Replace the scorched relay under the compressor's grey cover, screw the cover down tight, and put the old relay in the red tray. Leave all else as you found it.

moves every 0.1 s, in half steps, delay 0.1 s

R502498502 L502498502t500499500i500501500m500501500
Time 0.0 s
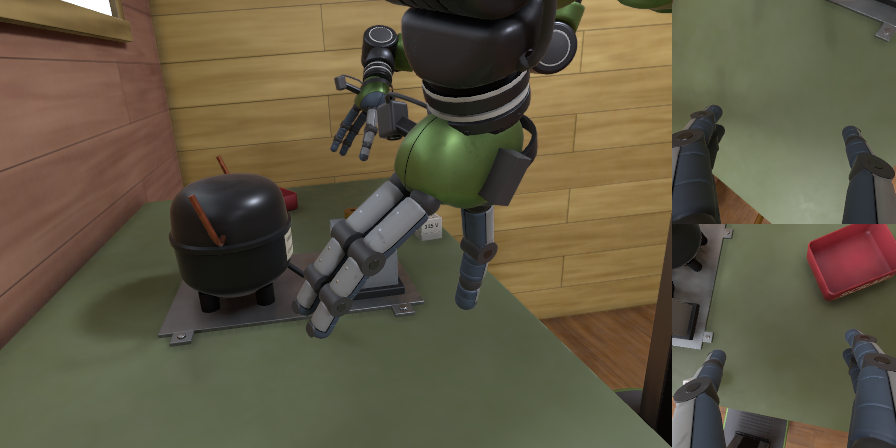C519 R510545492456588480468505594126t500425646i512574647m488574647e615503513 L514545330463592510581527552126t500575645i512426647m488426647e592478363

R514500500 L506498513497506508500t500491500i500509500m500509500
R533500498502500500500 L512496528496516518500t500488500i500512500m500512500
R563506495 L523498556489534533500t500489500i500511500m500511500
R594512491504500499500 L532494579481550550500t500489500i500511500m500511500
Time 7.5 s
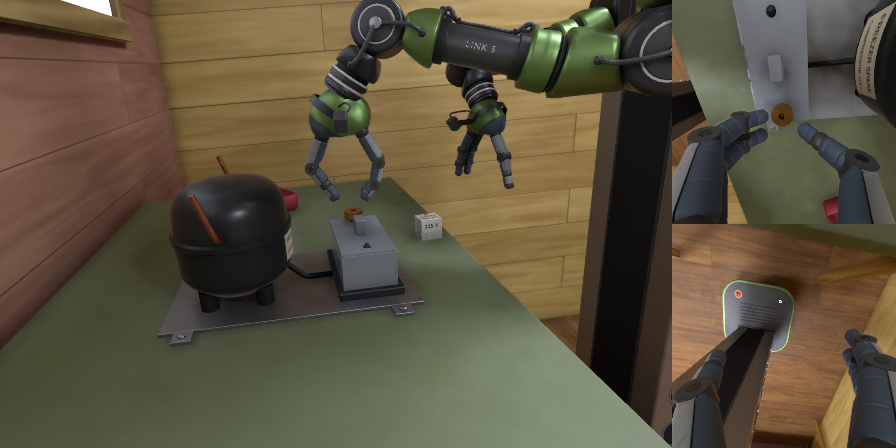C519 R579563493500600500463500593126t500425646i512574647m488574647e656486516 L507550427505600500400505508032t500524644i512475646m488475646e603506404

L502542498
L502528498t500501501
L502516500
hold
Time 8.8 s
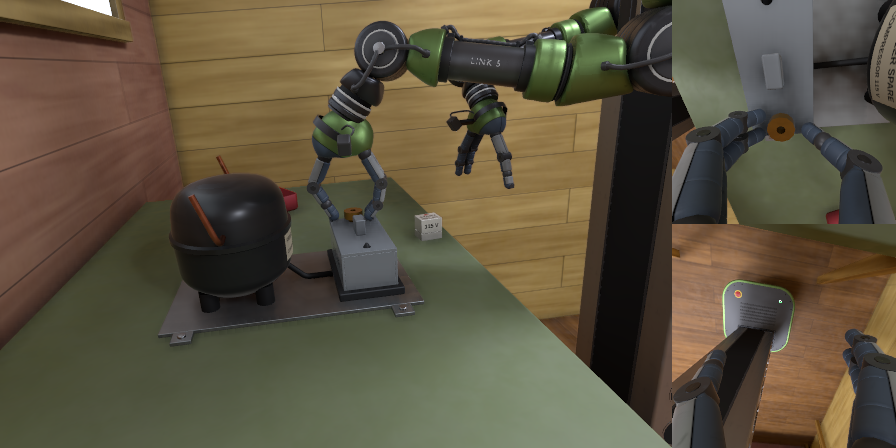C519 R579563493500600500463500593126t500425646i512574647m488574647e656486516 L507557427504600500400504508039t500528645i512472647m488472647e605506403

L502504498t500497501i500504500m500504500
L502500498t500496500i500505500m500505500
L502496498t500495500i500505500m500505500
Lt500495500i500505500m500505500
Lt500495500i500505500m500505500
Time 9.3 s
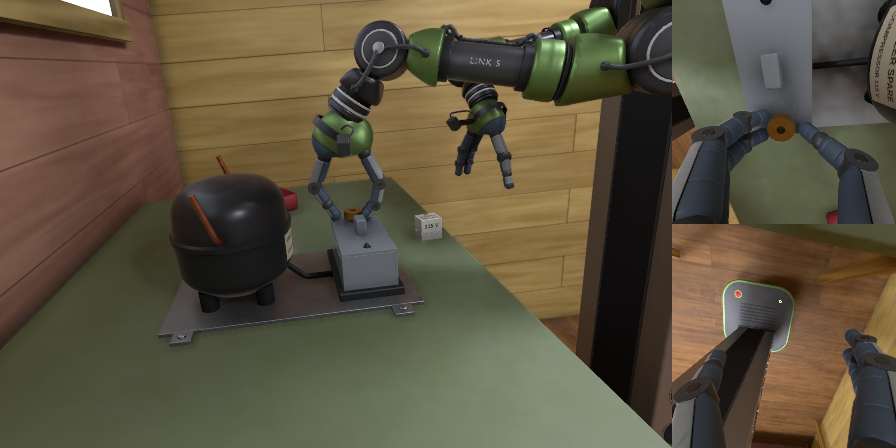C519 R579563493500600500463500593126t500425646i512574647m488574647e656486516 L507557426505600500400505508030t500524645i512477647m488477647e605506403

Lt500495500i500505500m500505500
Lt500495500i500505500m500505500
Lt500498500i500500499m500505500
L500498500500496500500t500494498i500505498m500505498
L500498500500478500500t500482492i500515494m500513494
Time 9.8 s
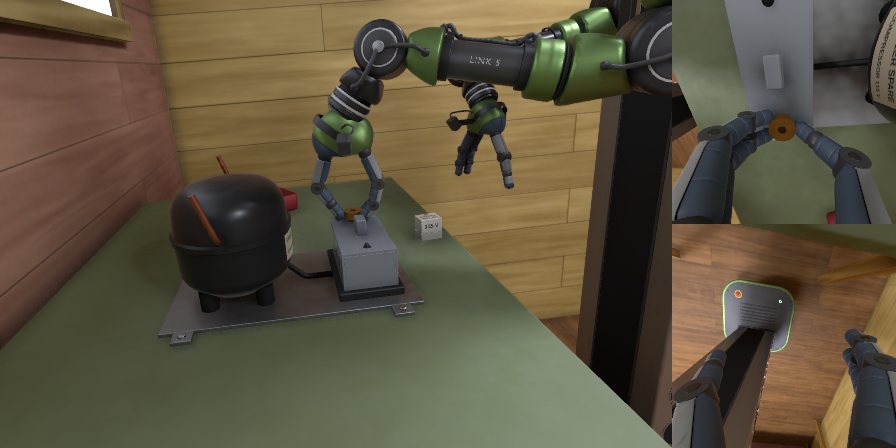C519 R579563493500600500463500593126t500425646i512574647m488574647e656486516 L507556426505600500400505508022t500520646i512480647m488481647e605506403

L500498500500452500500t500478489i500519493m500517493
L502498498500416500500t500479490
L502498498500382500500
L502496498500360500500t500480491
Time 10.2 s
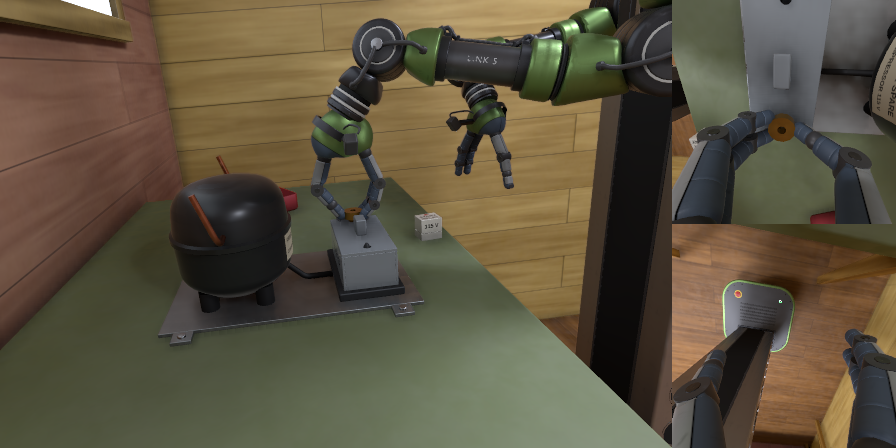C519 R579563493500600500463500593126t500425646i512574647m488574647e656486516 L507556426506600501401506488018t500518644i512481646m488483646e604506404

L502496498498352500500t500477489i500520492m500518492
L502496498498368502500t500474487i500522491m500520491
L502496498498394502500t500471485i500524490m500522490
L502496498498432502500
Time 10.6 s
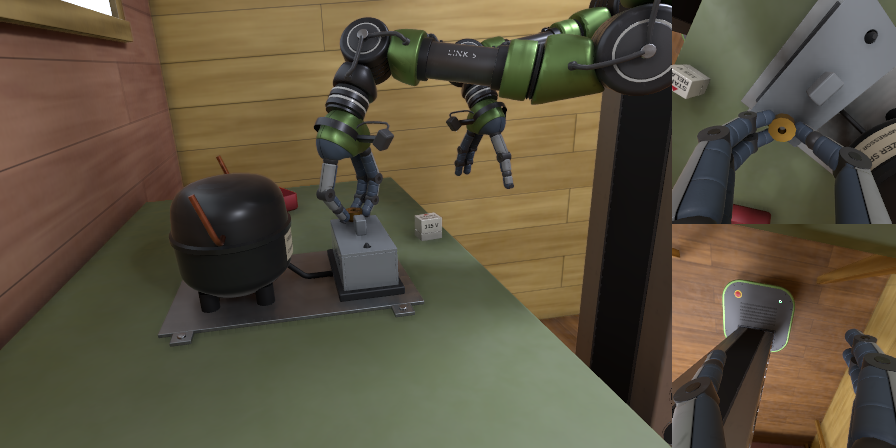C519 R579563493500600500463500593126t500425646i512574647m488574647e656486516 L507556426504600505434507426018t500518644i512482646m488483646e597506407

L502496500498462500500t500472485
hold
hold
hold
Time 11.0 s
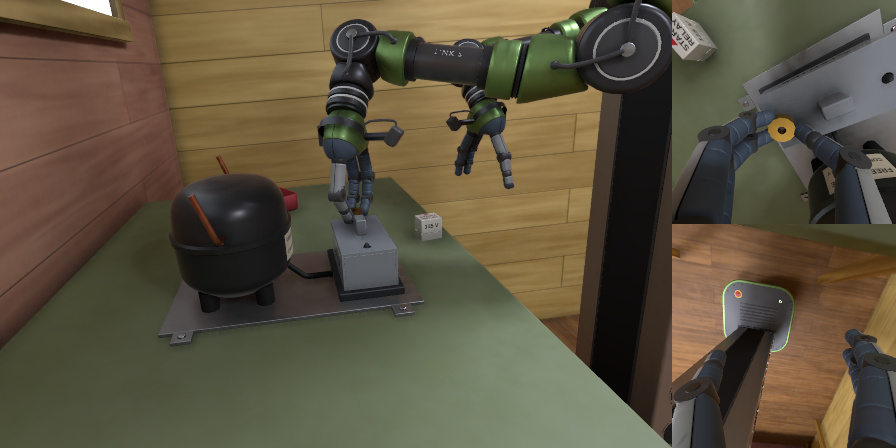C519 R579563493500600500463500593126t500425646i512574647m488574647e656486516 L507556426502600505458505409018t500518644i512482646m488483646e594505408

hold
Lt500478490i500518493m500517493
Lt500492497i500506498m500506498
L502498500t500501500i500499500m500499500
Lt500502500i500498500m500498500
Lt500502500i500497500m500497500
Lt500503500i500497500m500496500
Lt500510500i500491500m500490500
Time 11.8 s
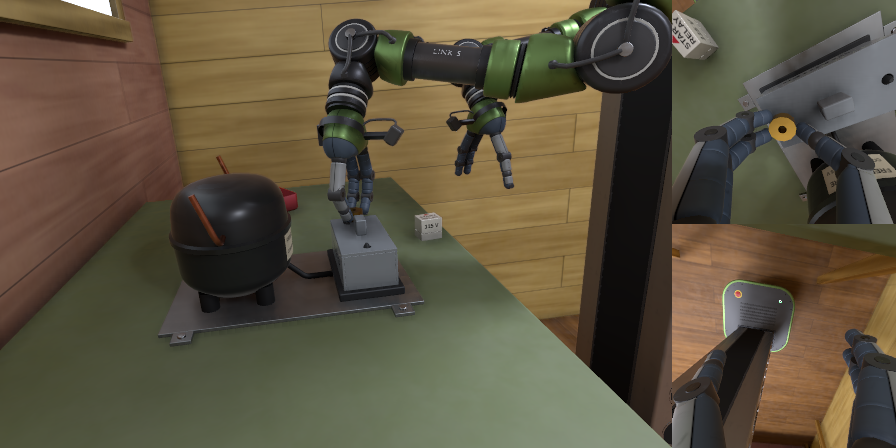C519 R579563493500600500463500593126t500425646i512574647m488574647e656486516 L507556426502600505459505409025t500521645i512479646m488480646e594505408

hold
Lm500493500
hold
Lt500501501
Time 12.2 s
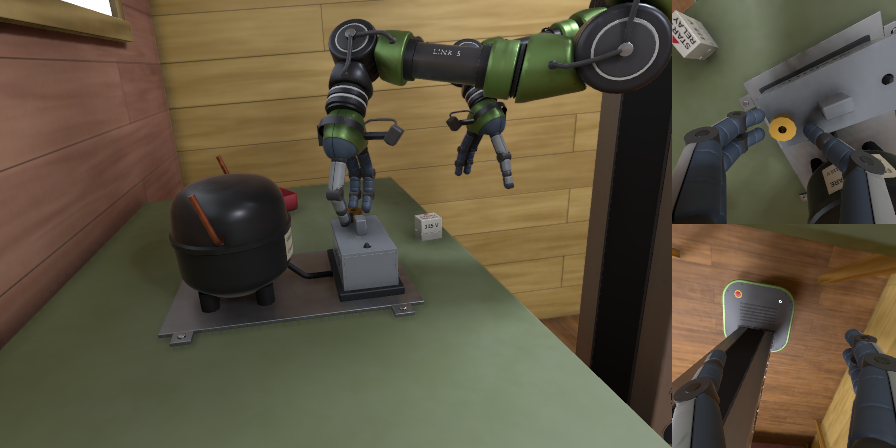C519 R579563493500600500463500593126t500425646i512574647m488574647e656486516 L507556426502600505459505409043t500531645i512470646m488471646e594505408

hold
L502496502
L507492511
L513488520
L531490522
L548492521
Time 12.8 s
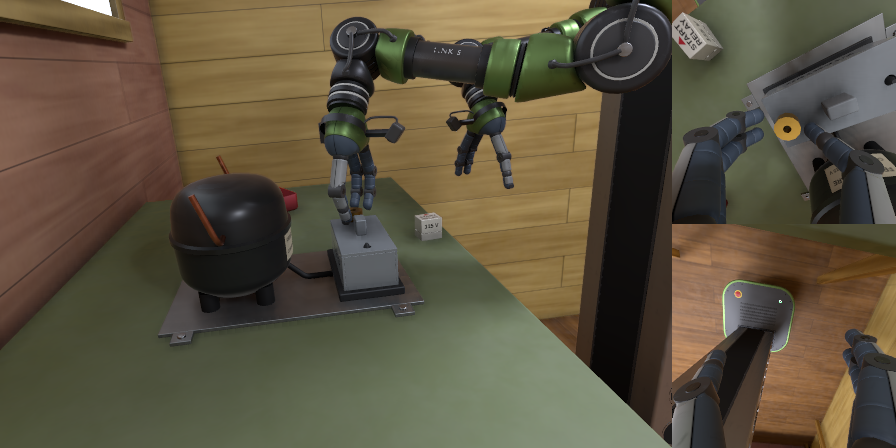C519 R579563493500600500463500593126t500425646i512574647m488574647e656486516 L508555428503600505459505409044t500531646i512470646m488470646e594505408

L553496527
L547498543t500497499
L519498555t500495499
L490498561t500493499
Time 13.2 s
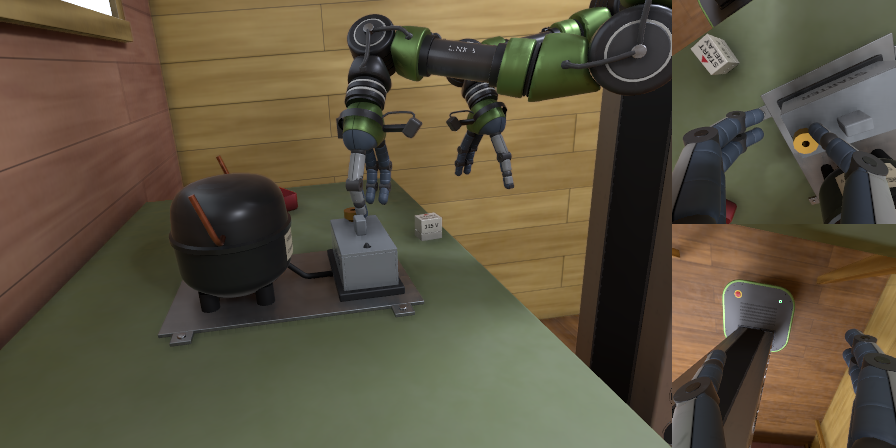C519 R579563493500600500463500593126t500425646i512574647m488574647e656486516 L516555431503600504459505409049t500536646i512470646m488470646e598506408

L460498545t500494499
L436498528
L439500492
L455500462t500501500
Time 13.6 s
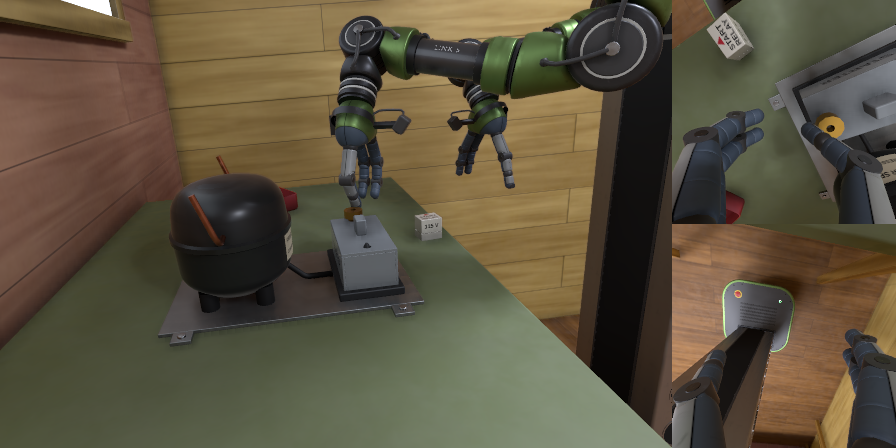C519 R579563494500600500463500593126t500425646i512574647m488574647e656486516 L510554438502600504459505409040t500528645i512470646m488470646e593505411

L486498444t500503501
L516498440
L544498456t500505501
L566500477t500504500
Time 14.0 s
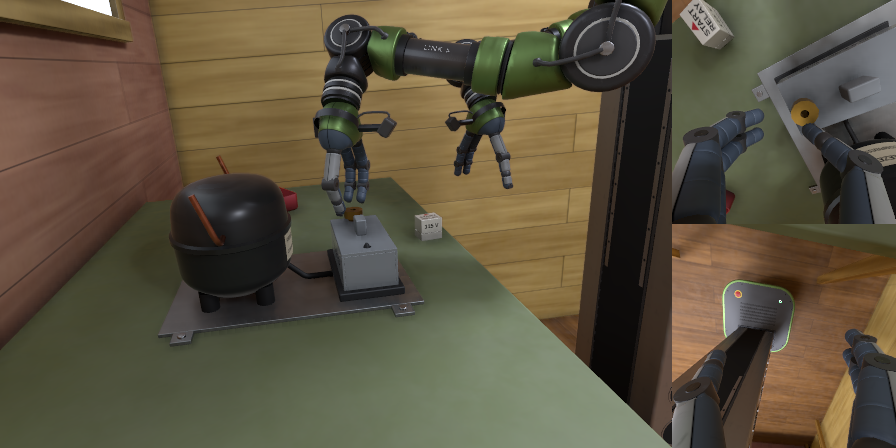C519 R578563494500600500463500593126t500425646i512574647m488574647e656486516 L506554431502600505459505409044t500531646i512470646m488470646e591504411

L567502511
L551500537t500497500
L521500555t500495500
L490498561t500493500
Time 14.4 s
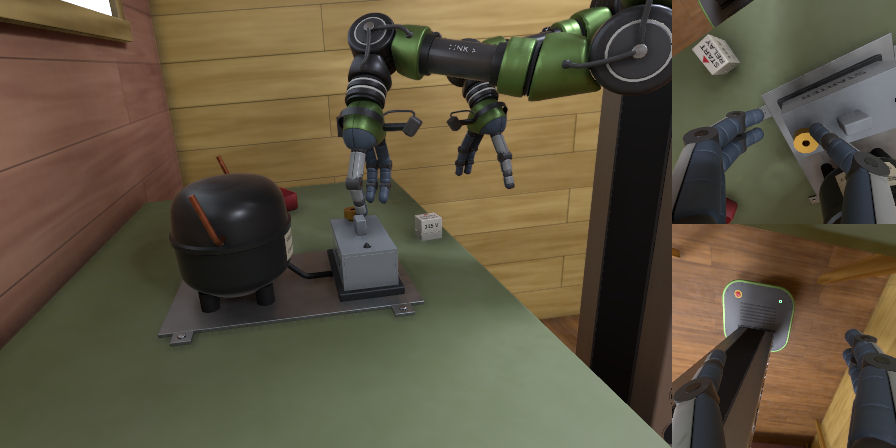C519 R579563493500600500463500593126t500425646i512574647m488574647e656486516 L516554431502600504459505409050t500537646i512470646m488470646e598506408

L459498547t500493499
L436498528
L437500491t500499500
L453500463
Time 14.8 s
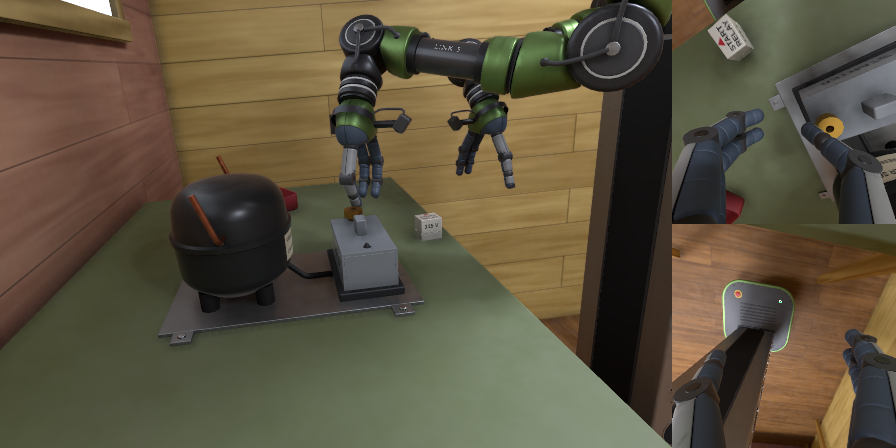C519 R579563494500600500463500593126t500425646i512574647m488574647e656486516 L511554438502600504459505409040t500527645i512470646m488470646e593505411

L485498445t500502500
L516498442t500504501
L546498456t500505501
L566500475t500505501
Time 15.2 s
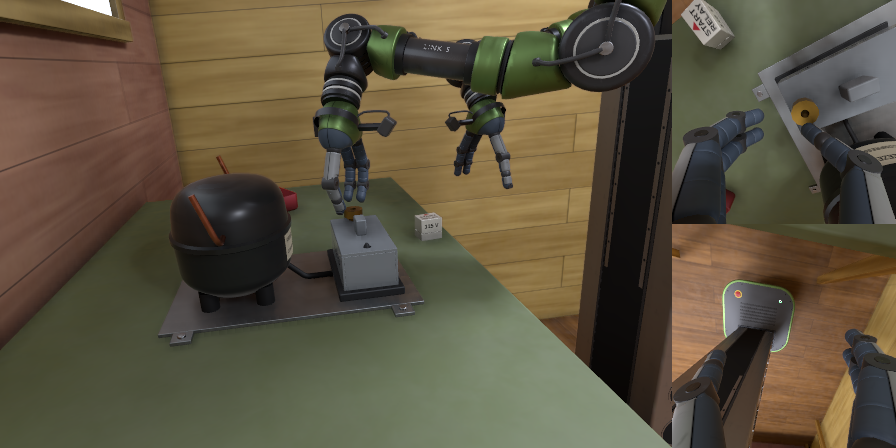C519 R578563494500600500463500593126t500425646i512574647m488574647e656486516 L506554432502600505459505409043t500530645i512470646m488470646e591504411

L567502509
L551500537
L521498555t500495499
L490498561t500493499
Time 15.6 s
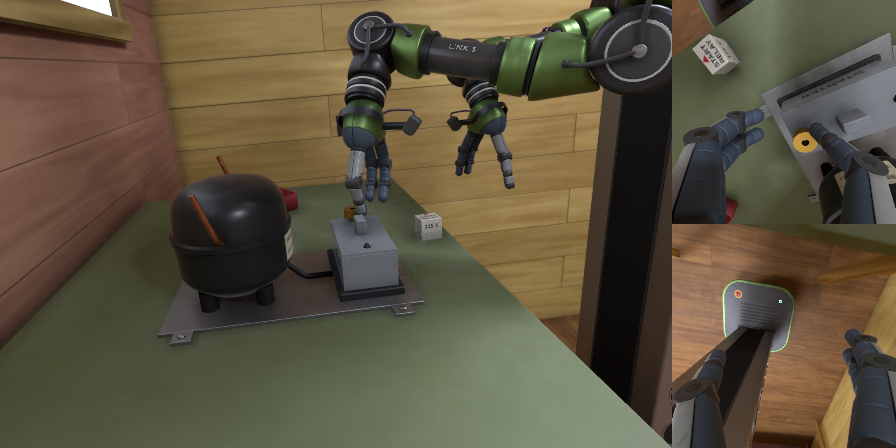C519 R579563493500600500463500593126t500425646i512574647m488574647e656486516 L515554431502600504459505409050t500537646i512470646m488470646e598506408

L459496547t500493499
L437496530t500492499
L434496495
L452500465t500501500
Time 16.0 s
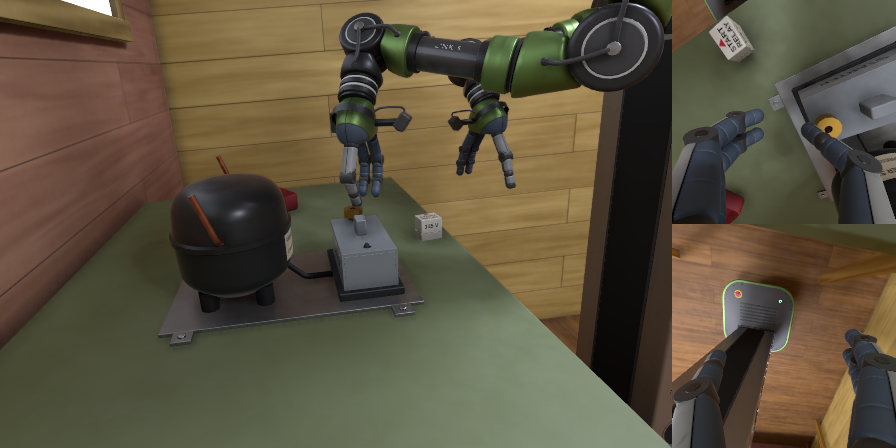C519 R579563493500600500463500593126t500425646i512574647m488574647e656486516 L511553438502600504460505409040t500527645i512470646m488470646e593505411

L485498445t500503500
L512498441t500504501
L521502448t500505501
L518510458
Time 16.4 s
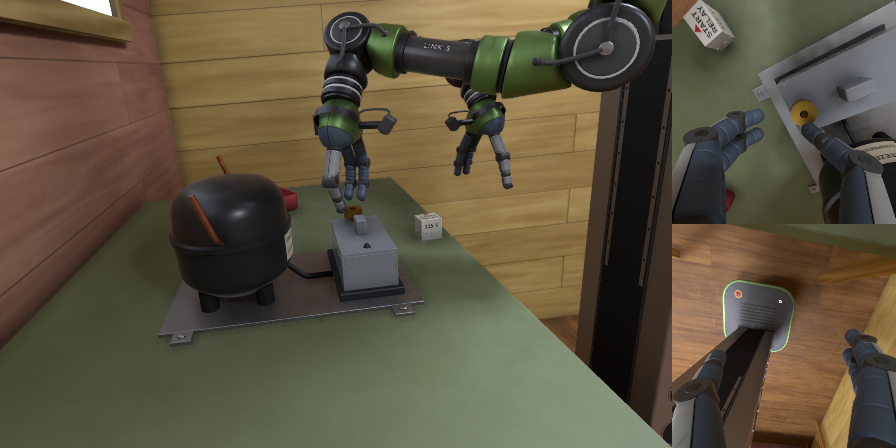C519 R578563494500600500463500593126t500425646i512574647m488574647e655486516 L506553431502600505459505409041t500529645i512470646m488470646e591504411

L507512475t500503501
L500510486
Lt500499500
hold
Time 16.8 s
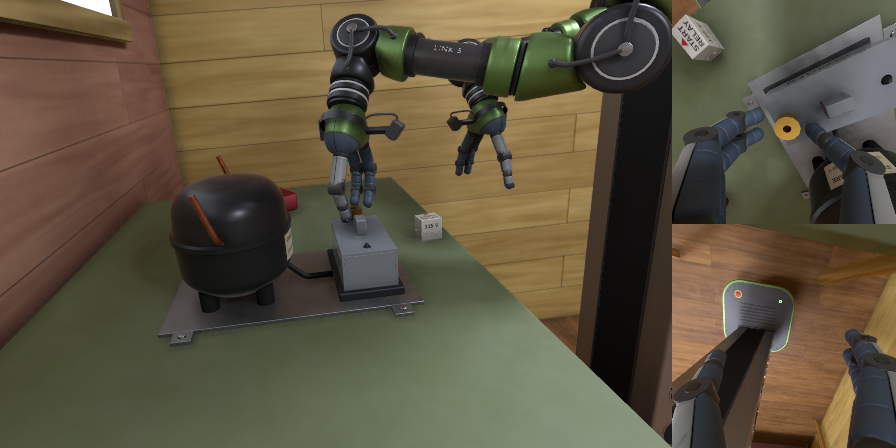C519 R579563493500600500463500593126t500425646i512574647m488574647e656486516 L508555427503600505459505409045t500533646i512470646m488470646e593505408

hold
L502498498
hold
hold
hold
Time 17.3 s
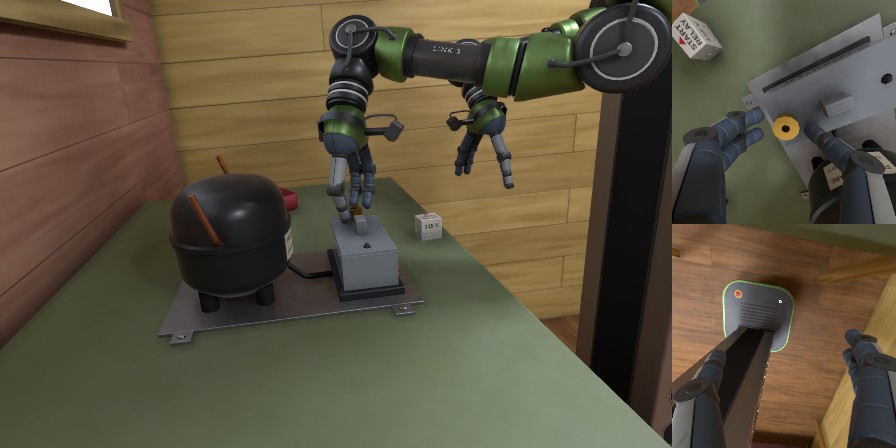C519 R579563493500600500463500593126t500425646i512574647m488574647e656486516 L508555427503600505459505409044t500531646i512470646m488470646e593505408

L505496509
L512492516
L530492516
L546494514
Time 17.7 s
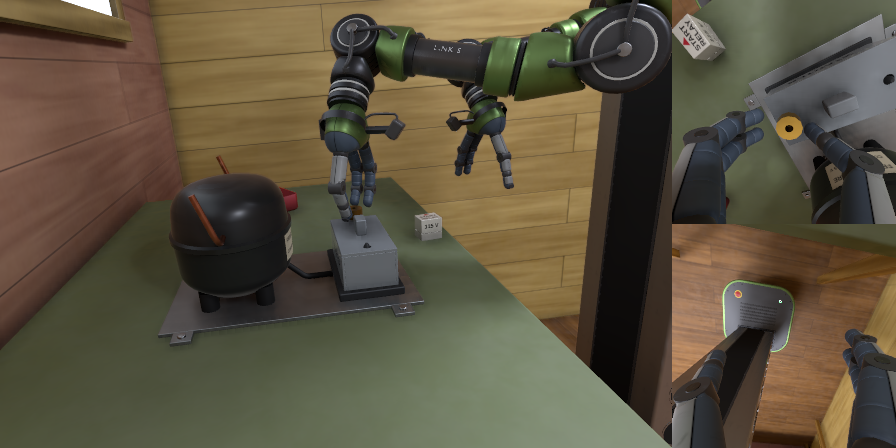C519 R579563493500600500463500593126t500425646i512574647m488574647e656486516 L508554428502600505459505409044t500531646i512470646m488470646e594505409

L553496523
L545498538
L523498554t500495499
L496498558t500494499
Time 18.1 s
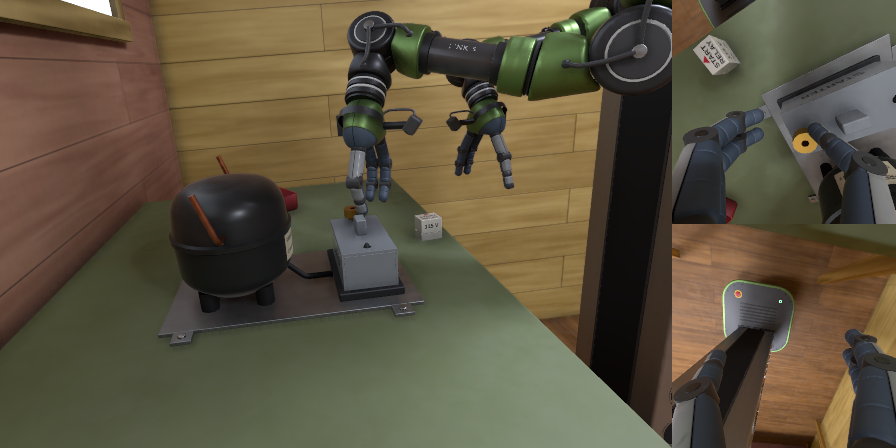C519 R579563493500600500463500593126t500425646i512574647m488574647e656486516 L515554431502600504459505409048t500535646i512470646m488470646e598506407

L467498548t500494499
L443496533
L437496501
L447498475
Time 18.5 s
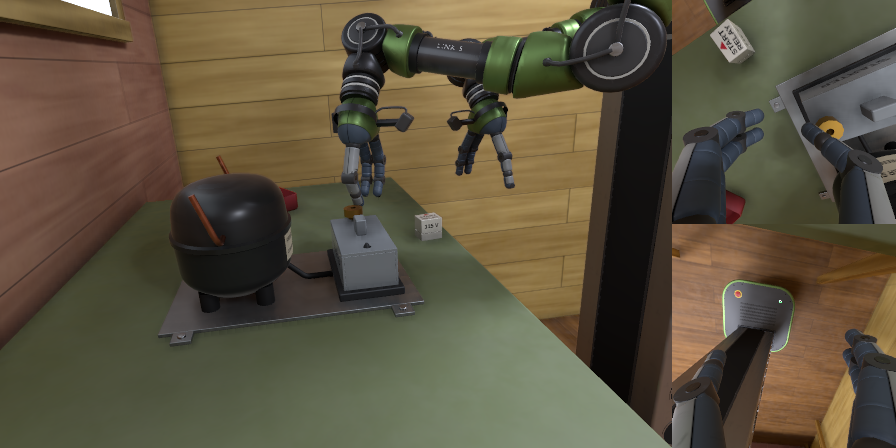C519 R579563494500600500463500593126t500425646i512574647m488574647e656486516 L511553438502600504459505409041t500528645i512470646m488470646e594505411

L472498452t500502500
L500498441t500505501
L530498446t500506501
L554500461t500507501
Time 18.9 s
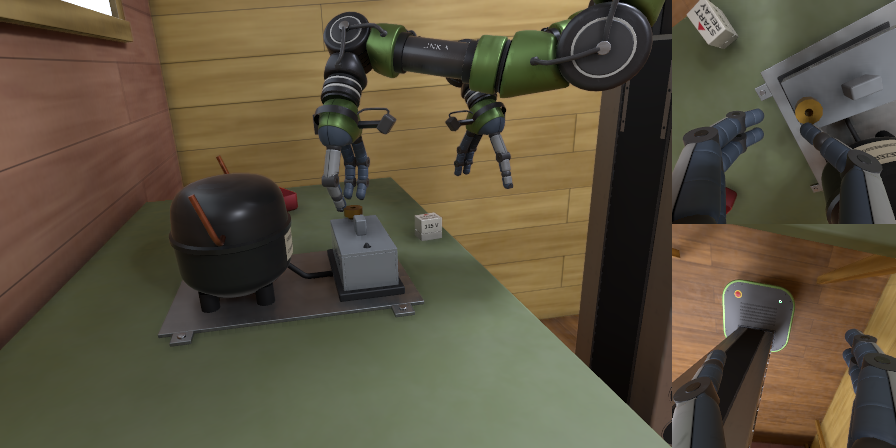C519 R579563494500600500463500593126t500425646i512574647m488574647e656486516 L506553433502600505459505409040t500528645i512470646m488470646e590504411

L564502489t500504501
L562504517t500501501
L541502542
L517500555t500496500
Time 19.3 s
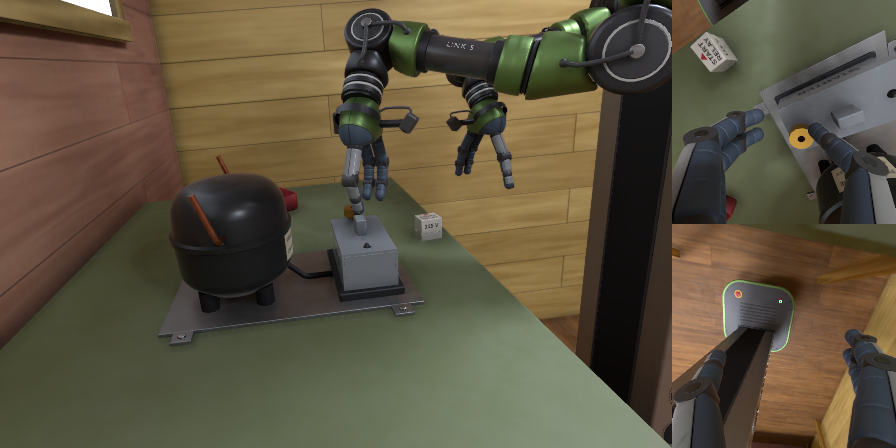C519 R579563493500600500463500593126t500425646i512574647m488574647e656486516 L514553430502600504459505409049t500536646i512470646m488470646e597506408

L484500554t500495500
L457500547t500494499
L431500531t500495499
L426502506t500499500
